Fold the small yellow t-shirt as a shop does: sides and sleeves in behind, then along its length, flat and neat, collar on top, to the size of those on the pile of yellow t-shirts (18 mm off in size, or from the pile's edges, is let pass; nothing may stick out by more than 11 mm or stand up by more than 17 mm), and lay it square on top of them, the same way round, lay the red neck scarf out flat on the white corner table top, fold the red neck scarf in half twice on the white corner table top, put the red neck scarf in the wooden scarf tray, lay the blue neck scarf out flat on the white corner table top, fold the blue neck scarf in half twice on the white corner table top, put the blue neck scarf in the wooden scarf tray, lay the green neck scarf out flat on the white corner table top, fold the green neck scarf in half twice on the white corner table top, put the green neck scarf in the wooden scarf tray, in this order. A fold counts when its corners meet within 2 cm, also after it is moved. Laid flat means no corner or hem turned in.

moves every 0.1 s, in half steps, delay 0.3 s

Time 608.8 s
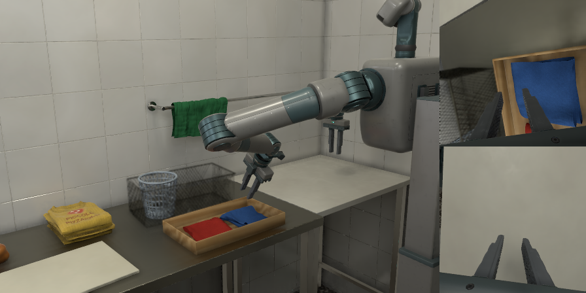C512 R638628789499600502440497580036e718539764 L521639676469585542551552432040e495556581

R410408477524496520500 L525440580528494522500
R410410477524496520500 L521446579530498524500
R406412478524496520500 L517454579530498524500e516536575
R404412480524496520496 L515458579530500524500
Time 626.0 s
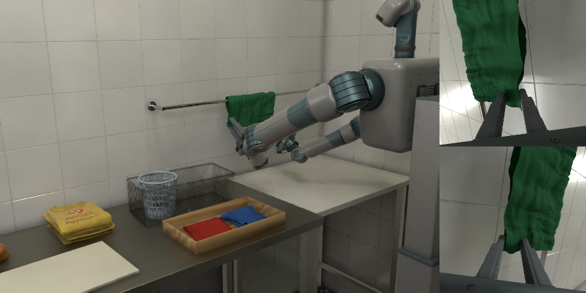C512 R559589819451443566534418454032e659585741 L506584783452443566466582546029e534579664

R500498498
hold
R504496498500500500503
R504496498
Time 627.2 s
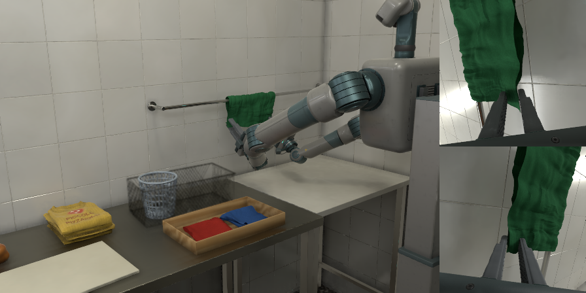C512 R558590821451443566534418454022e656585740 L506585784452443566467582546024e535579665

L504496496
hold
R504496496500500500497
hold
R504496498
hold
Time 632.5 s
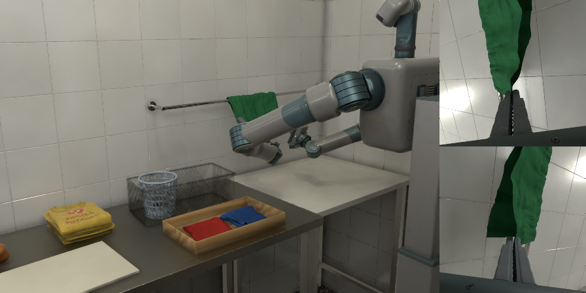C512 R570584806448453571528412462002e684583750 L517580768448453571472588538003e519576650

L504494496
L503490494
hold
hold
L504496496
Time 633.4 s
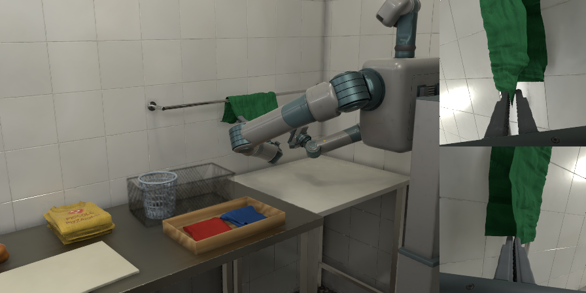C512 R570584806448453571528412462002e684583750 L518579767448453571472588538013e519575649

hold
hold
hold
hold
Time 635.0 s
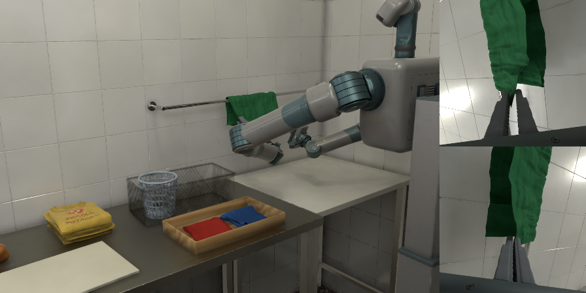C512 R570584806448453571528412462002e684583750 L518580767448453571472588538013e519576649

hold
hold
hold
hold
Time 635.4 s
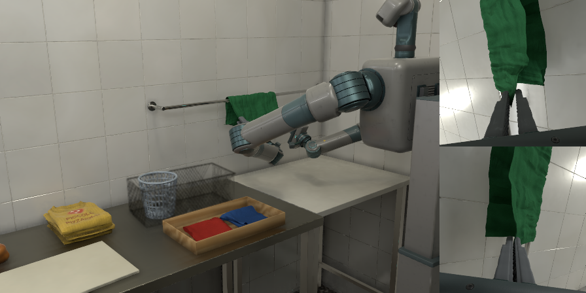C512 R570584806448453571528412462002e684583750 L518580767448453571472588538013e519576649

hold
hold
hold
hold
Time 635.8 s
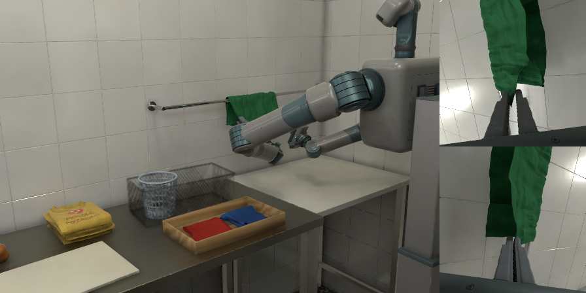C512 R570584806448453571528412462002e684583750 L518580767448453571472588538013e519576649

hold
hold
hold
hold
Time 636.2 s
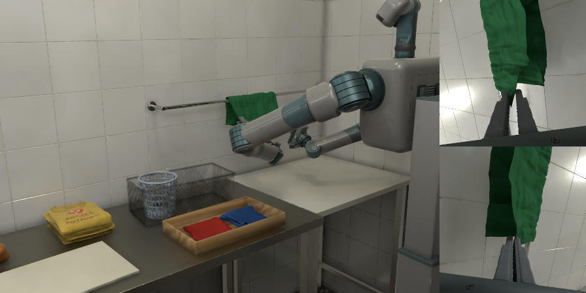C512 R570584806448453571528412462002e684583750 L518580767448453571472588538013e519576649

L502498498500500500487
hold
L504498500
hold
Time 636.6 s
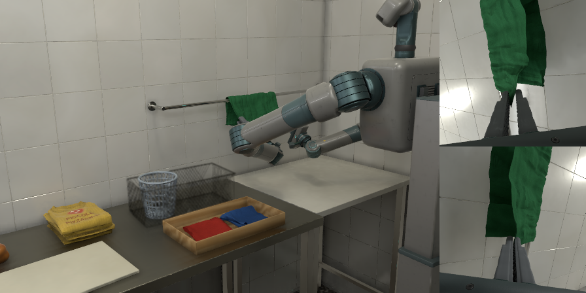C512 R570584806448453571528412462002e684583750 L518580767448453571472588538013e519576649

hold
hold
hold
hold
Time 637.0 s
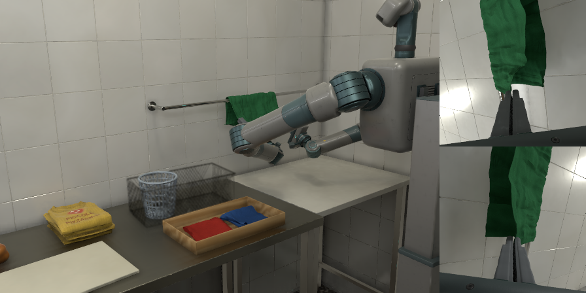C512 R570584806448453571528412462002e684583750 L518580767448453571472588538002e519576649

R505494494498500496500 L505494494496500498500
R509490491494500495500 L507490489494500495500
R515482487487500491500e527480516 L511484483487500491500
R519476482483500489500 L514480479483500487500
R524468478479500484500 L518476474479500484500e470468478
R530466473474500482500 L520472470476500482500e468462479
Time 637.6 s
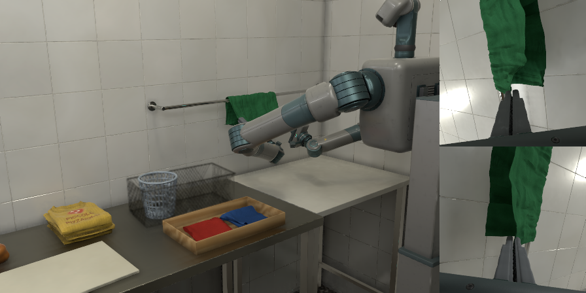C512 R571583805447455572526411464002e686583751 L519579766447455572474590536002e518576648

R534460471472500478500 L523470466472500480500
R534462471472500478500 L525468466472500478500
R532464471472500478500 L525470466470500478500
R530466471472498478500 L525472468470500478500
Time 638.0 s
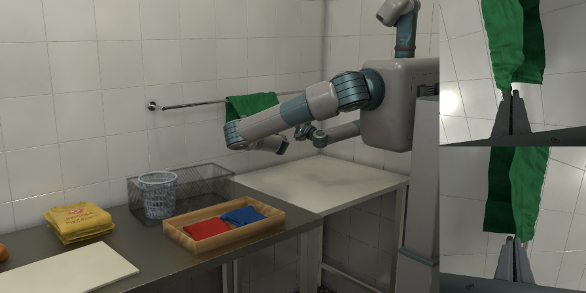C512 R575579802444469577518405475002e693578754 L521576762444469577482595525002e514571645

R528468474470498478500 L524474470470500478500
R528470476470500478500e524436524 L524476470470500478500e482454500
R528472476470500478500 L526476472470500478500
R528474476470500478500 L526478472470500478500
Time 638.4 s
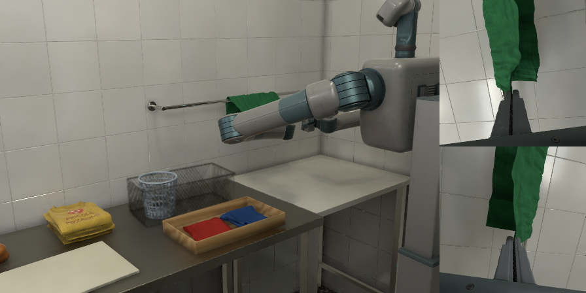C512 R579574798442487580508401489002e702570758 L525572758441487580492599511002e509565641

R526474476472500478500 L526478472472500478500
R526476478472500480500 L524478474474500480500
R522478480476500482500 L520482476476500482500
R521482482479500484500 L518484478479500486500
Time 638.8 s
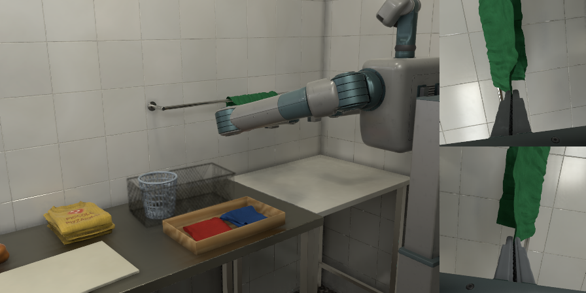C512 R584569795441510580494400508002e706560762 L529568753441510580506600492002e506558642

R515486485485500487500 L515488483483500489500
R513488489487500491500 L513488487487500491500
hold
hold
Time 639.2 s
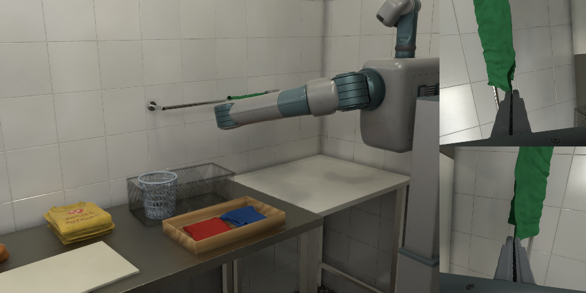C512 R588566792443526578485403521002e707552764 L532565749443526578515597479002e505552643

hold
hold
hold
hold
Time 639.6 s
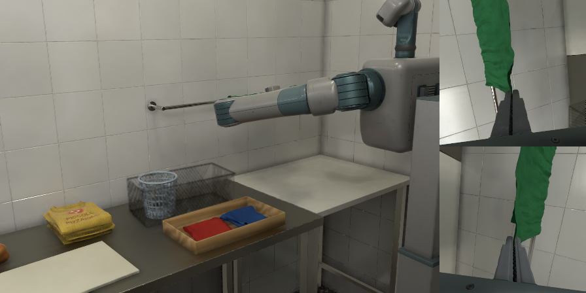C512 R589565791444531577482405525002e708548764 L533564748444531577518595475002e505550644

hold
L500500496
hold
hold
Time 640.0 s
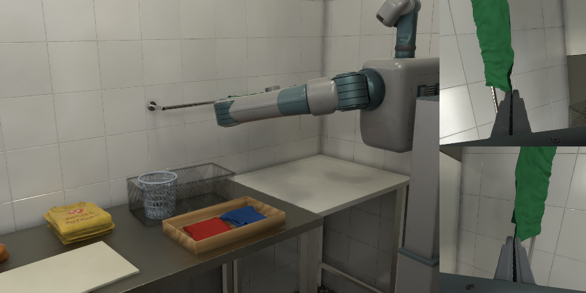C512 R589565791444531577482405525002e708548764 L533564748444531577518595475002e505550644

L500498498
B499500500
B491500500
B477500500
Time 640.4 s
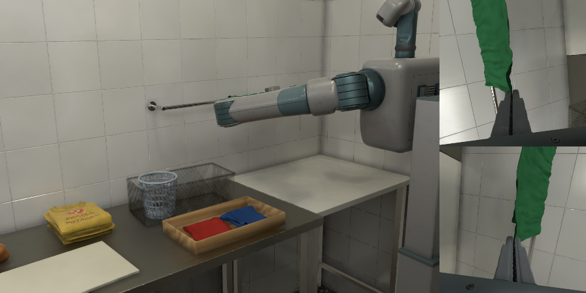C512 R589565791444531577482405525002e708548764 L533564748444531577518595475002e505550644

B462500500
B455500500
B457500500
B468500500
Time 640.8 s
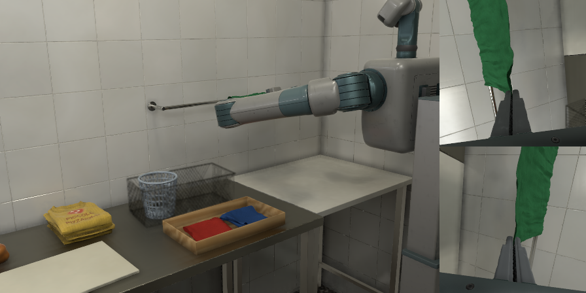C512 R590566789444532576481405526002e710548761 L534566747444532576519595474002e508550640

B485500500
hold
R487512517
hold
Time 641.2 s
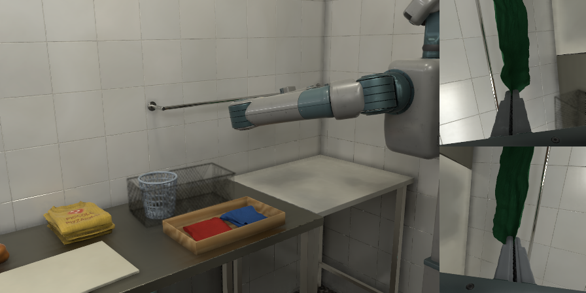C512 R603563769443530577482405524002e719548746 L547562727443530577518595476002e517550626

hold
hold
hold
hold
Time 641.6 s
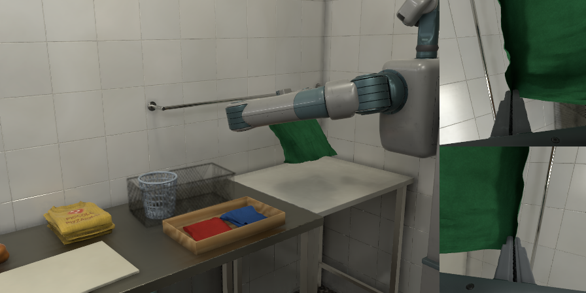C512 R599566775444532576481405526002e719549746 L543566733444532576519595474002e517550626

hold
hold
hold
hold
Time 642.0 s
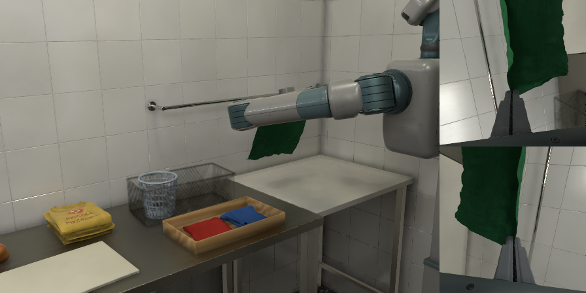C512 R601564772444531577482405525002e719548746 L545564729444531577518595475002e517550625

hold
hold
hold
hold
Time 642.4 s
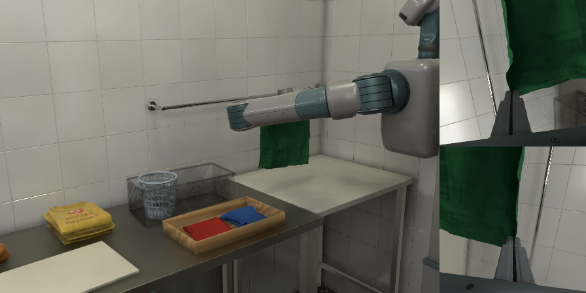C512 R600565773444531577482405525002e719548746 L545565730444531577518595475002e517550625

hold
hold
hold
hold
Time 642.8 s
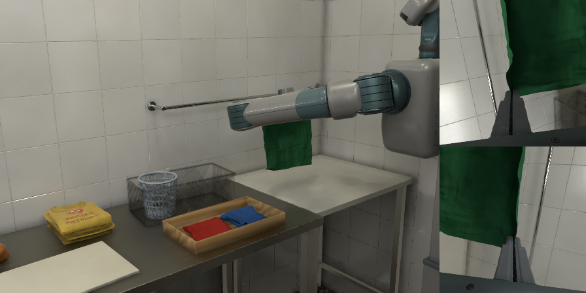C512 R601565772444531577482405525002e719548746 L545564730444531577518595475002e517550625

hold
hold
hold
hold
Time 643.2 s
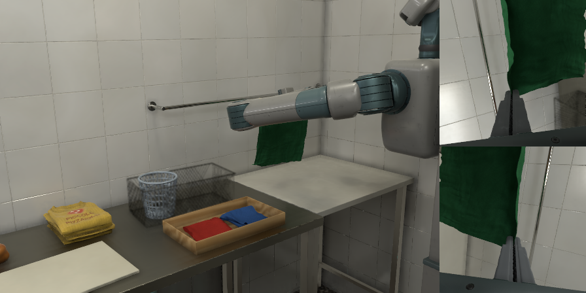C512 R600565772444531577482405525002e719548746 L545564730444531577518595475002e517550625

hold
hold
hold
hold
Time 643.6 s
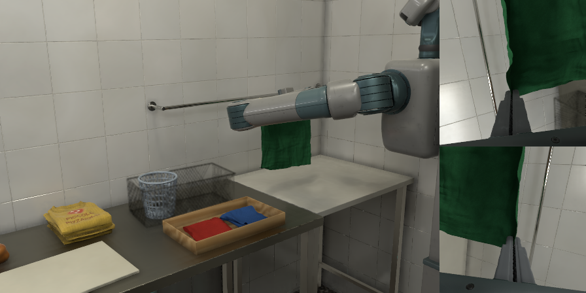C512 R600565773444531577482405525002e719548746 L545564730444531577518595475002e517550625

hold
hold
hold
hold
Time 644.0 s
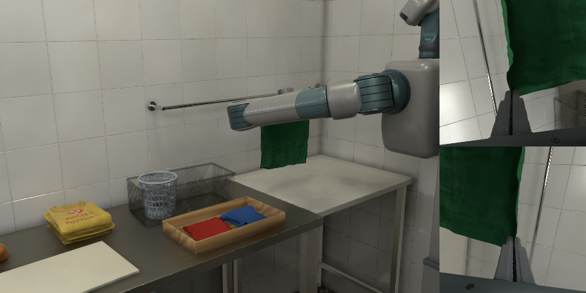C512 R600565772444531577482405525002e719548746 L545564730444531577518595475002e517550625

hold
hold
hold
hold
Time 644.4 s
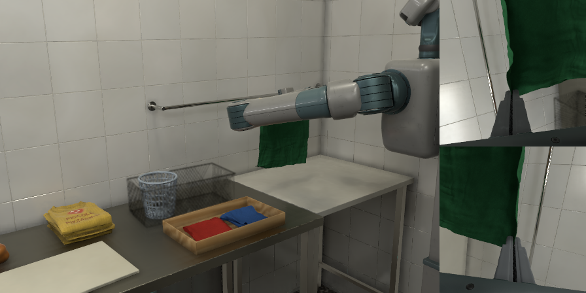C512 R600565772444531577482405525002e719548746 L545564730444531577518595475002e517550625

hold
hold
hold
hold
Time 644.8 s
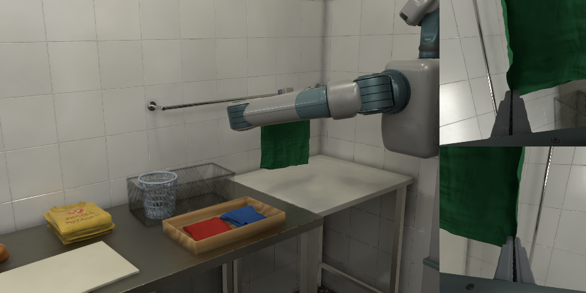C512 R600565772444531577482405525002e719548746 L545564730444531577518595475002e517550625

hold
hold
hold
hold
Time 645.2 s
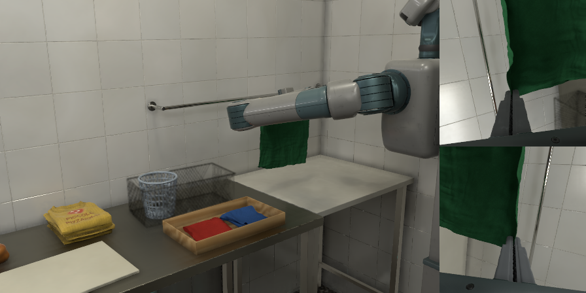C512 R600565772444531577482405525002e719548746 L545564730444531577518595475002e517550625

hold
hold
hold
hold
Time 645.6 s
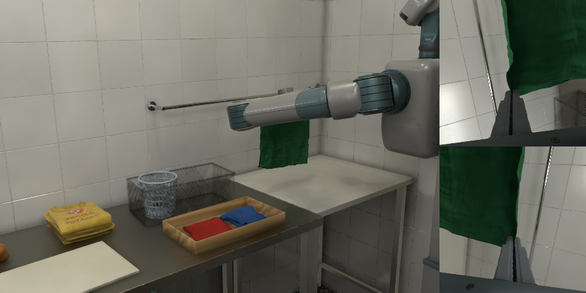C512 R600565772444531577482405525002e719548746 L545564730444531577518595475002e517550625

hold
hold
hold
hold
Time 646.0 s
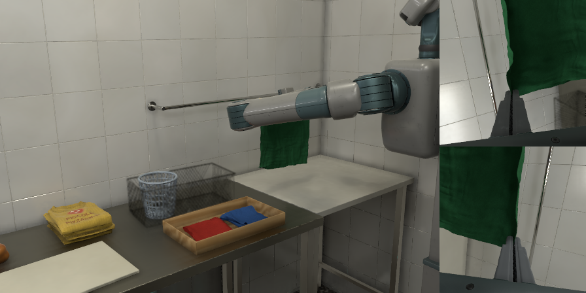C512 R600565772444531577482405525002e719548746 L545564730444531577518595475002e517550625

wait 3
R502502504 L502502504
R503504510498500498500 L503506510498500498500
R506510520496500496500 L504512520496500496500
R506514528494500497500 L504518528494500497500
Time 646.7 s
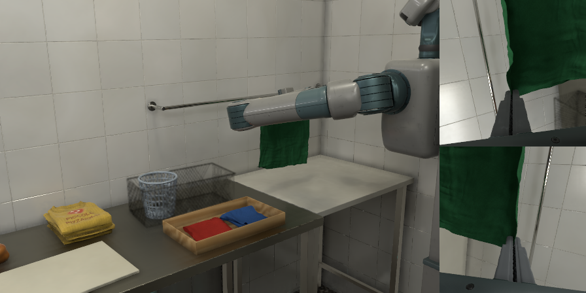C512 R600565772444531577482405525002e719548746 L545564730444531577518595475002e517550625

R509518537494500495500 L505524538494500495500
R510524545492500495500 L506528546492500495500
R512526551491500493500 L506532552491500493500
R513530557489500493500 L507534556489500493500
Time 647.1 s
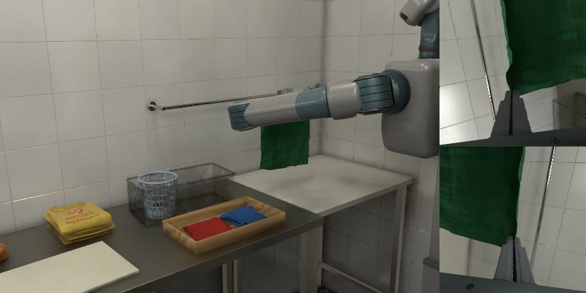C512 R601566775444533576481406527002e721548746 L545566733444533576520594473002e518550627

R513530559489500493500 L507536558489500491500
R513530561489500493500 L507536560489500491500
R513530559489500491500 L507536560489500491500
R513530559489500491500 L507536560489502491500
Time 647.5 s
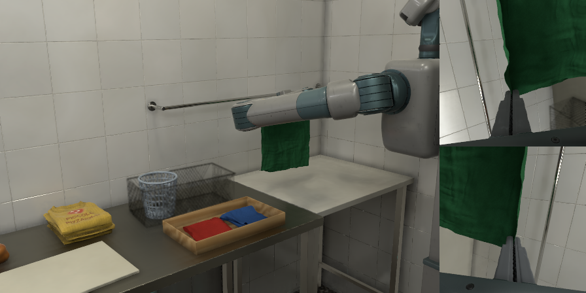C512 R602571783445539574477408531002e723547746 L546571741445539574523592469002e522552633

R511528555489500493500 L507534556489502493500
R510526549491500493500 L504530548491500493500e529498538
R509522541492500495500 L505526540494500495500
R509516533494500495500 L503520532494500495500
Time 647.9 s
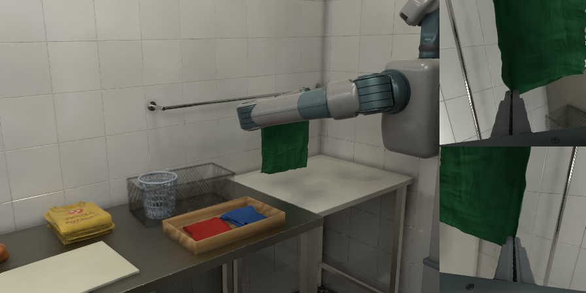C512 R604576792447545572473411536002e725546746 L547577750447545572527589464002e527553639

R506512526496500496500e492490503 L502516524
R505508518498500496500 L500510518
L501506510498500498500
R502502502 L502504502
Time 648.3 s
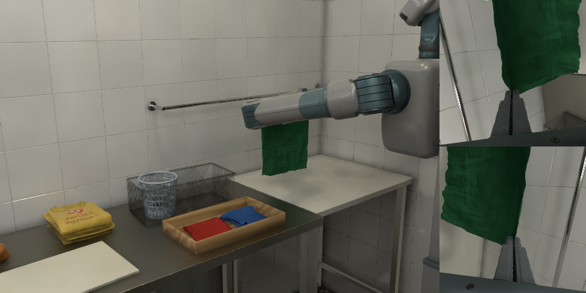C512 R606581802449551569470414541002e725545746 L548583759449551569530586459002e531552645

R505506494498500498500 L503508492
R509516485 L507516483498500498500
R514530477496500498500 L514530475
R521542468496500496500 L519542468496500496500
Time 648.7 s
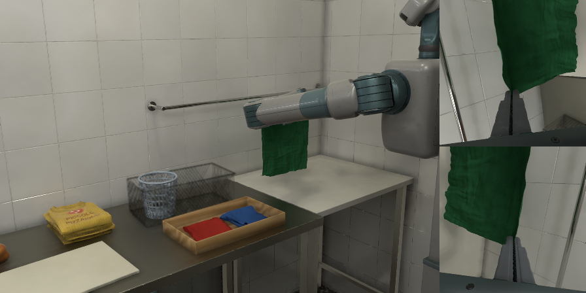C512 R606582804450553568469415542002e725544746 L548584762450553569531585457002e532553646

R529556459494500497500 L529556459494500497500
R534566451494500495500 L532566451492498495500
R540574445494500495500 L538574445492498495500
R541574442494500495500 L539574443492500495500e505540486
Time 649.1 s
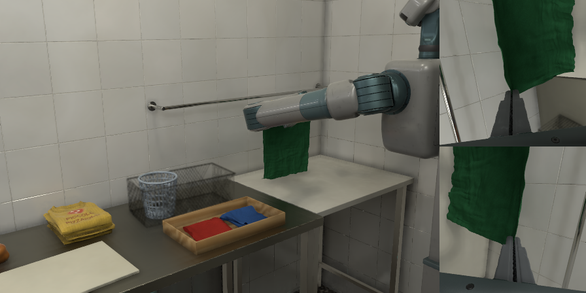C512 R608586802450555567468416544002e727545746 L550589759451554568532584456002e532555645

R541574440494500495500 L541574440492500495500e505538486
R541574438492500495500 L541572440492500495500
R543572438491500493500 L541572440493500493500
R543572438491500493500 L541570440494500495500
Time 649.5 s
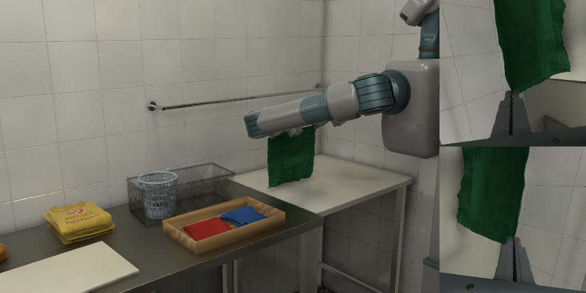C512 R614598794451558565465419547002e732550744 L556600752452558565535581453002e533562643

R543572436494500495500 L541570438494500495500
R543570436494502495500e523528486 L541568438492500495500
R545572436494502495500e523526486 L541568438492498495500
R543570436494500495500 L541568440492498495500
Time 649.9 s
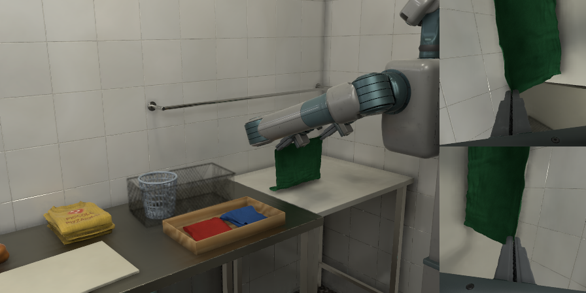C512 R620608786453562563463422550002e737555742 L562610744454562563537578450002e533568640

R543570438494500495500 L541568440492500495500
R545570438494500495500 L541568440494500495500
R545570438494500495500 L541568438494500495500e512540481
R545570436494500495500 L543568438494500495500e514540481
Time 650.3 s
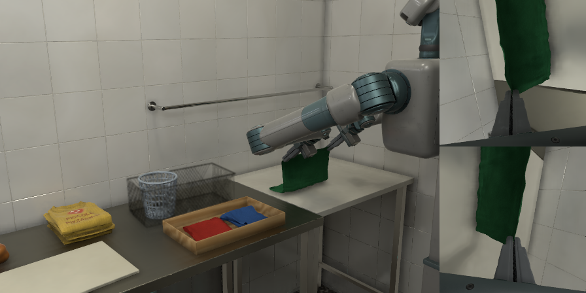C512 R627620776455566561461425553002e741560739 L568622735455566561539575447002e535576637

R545570436494500495500 L543568438494500495500e516540481
R545568436494500495500 L543566438494500497500e518542480
R545568436494500495500 L543566438494500497500e518544478
R545566436494500497500 L543566438494500497500e520544478
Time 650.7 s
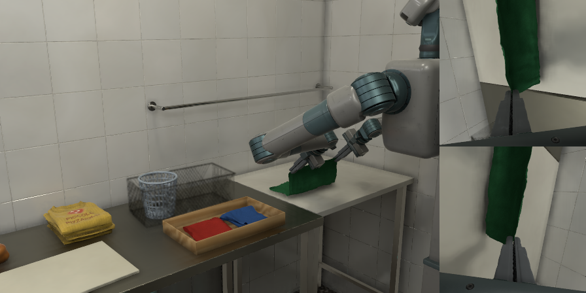C512 R635633765457570558459428556002e746565736 L576634724458570558541572444002e537583634

R545568434494500497500 L543564438494500497500e520544476
R545566436496500496500 L543564436494500495500e520542476
R545562436496500496500 L543560438e520540476
R543556440496500496500 L539554443496500496500e520536478
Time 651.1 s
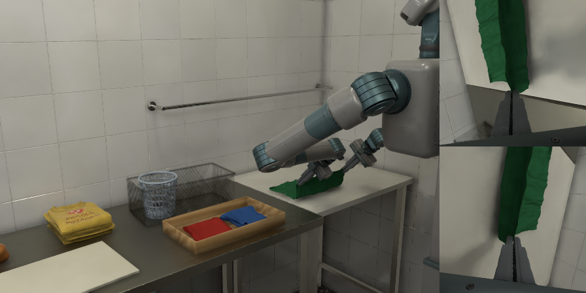C512 R643645755459573555457431559002e750570732 L583645715459572556543569441002e540590630

R538548447496500496500 L536548449496500496500e520532480
R532542453 L530540455e517528485
R525530464498500496500 L525530464
R520524472 L518522472498500498500
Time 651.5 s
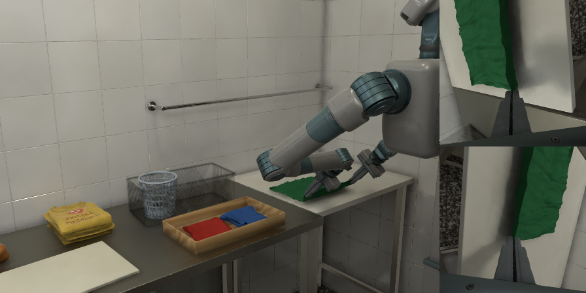C512 R650655745460575553456434560002e753575728 L590655705461575553544566439002e544597626

R511512483 L510512481
hold
hold
hold
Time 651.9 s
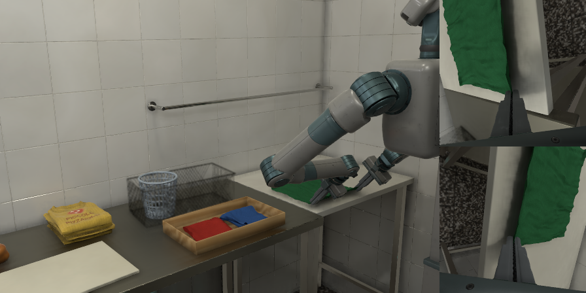C512 R654661739462576552455435561002e755577726 L595661699462576552545565438002e546601624

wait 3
R498498498 L498498498
hold
hold
R498496500500500500512 L496496500500500500512
R496492502500500500520 L494494502500500500520
R494490504 L494492504
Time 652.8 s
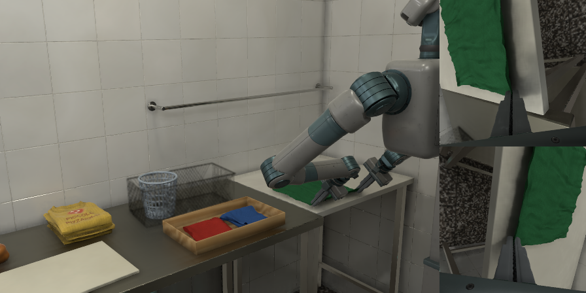C512 R655662738462577552454436562002e756578725 L595662698462577552545564438002e546601623

R494490502 L494490502
R500488496 L500488496
R505486488500500500506 L505486488500500500506
R512480479 L512482479
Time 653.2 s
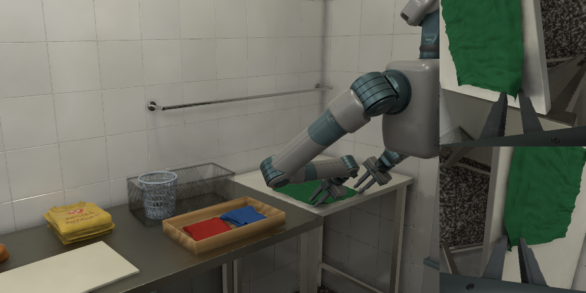C512 R654661739462577552454436562022e755578726 L594661699462577552545564438022e546601623

R518474472500500500506 L520474472502500500506
R520468470 L523464468
R518462472500500500506 L523456468500500500506
R510460481 L514456477
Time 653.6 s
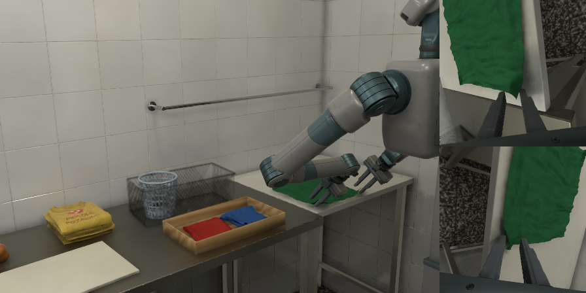C512 R655659738462577552454436562034e756577726 L595659697462577552545564438034e546601623

R505462492 L505460490
R498472498 L500472496
hold
hold
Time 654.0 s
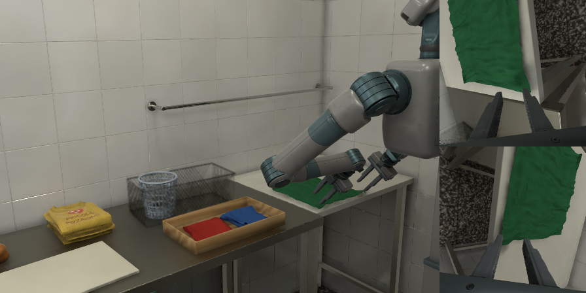C512 R658654734462577551454436562040e759575725 L599653693462577552545564438040e546601624

L500496498
hold
hold
L489494511e493486509
L480492526498500498495e487476513
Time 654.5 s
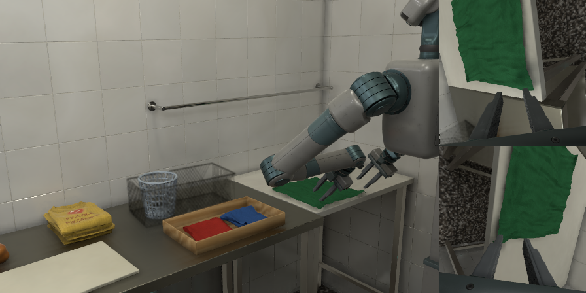C512 R658651734462577551454436562040e760574726 L598650693462577552545564438040e546600625

L464488549494500495500
L456486568489500493492
L447486581487500491500
L445488585487500491496
